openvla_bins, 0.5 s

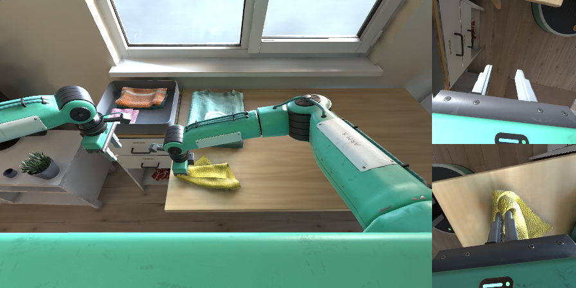R -123 109 728, -1 58 82, -1 -82 58, 4. L -340 24 614, 0 57 82, 1 82 -57, 42. Base. Head 0 54. Camera 1460, 0 -58 -81

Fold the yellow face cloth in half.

138 129 131 126 130 128 94 128 128 128 128 128 128 98 128 128 128 128 128
